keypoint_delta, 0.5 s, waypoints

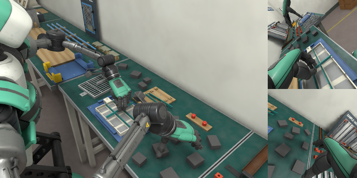R 120 527 426, 0 100 0, 91 0 41, 96, tips 15 -12 123, 21 106 124, 4 106 125, -13 107 122, -28 104 102. L -74 620 725, 4 100 -5, -58 6 81, 0, tips 15 -38 124, 24 -54 125, 6 -52 125, -10 -41 58, -22 -41 53. Base. Camera 670, -1 58 82, 100 2 0

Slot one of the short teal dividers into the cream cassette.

R500500500 L503503499498501502497501501t501494498i499502499m500503499r501500501l500500500 B501500500
